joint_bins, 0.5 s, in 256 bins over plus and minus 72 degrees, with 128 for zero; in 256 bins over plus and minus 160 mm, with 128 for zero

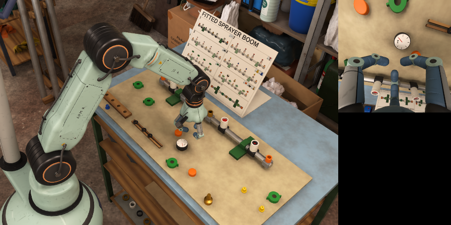R joints 10 22 105 2 45 -86, 463 -88 85, 1 -1 -100, 28 96 0, 28, tips 0 -22 132, 19 11 132, -19 11 132. Torso joints 280. Base. Camera -193 -727 1104, 46 54 -71, 76 -65 0

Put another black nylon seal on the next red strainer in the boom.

106 117 159 123 108 147 50 128 128 128 128 128 128 128 128 128 128 128 128 128
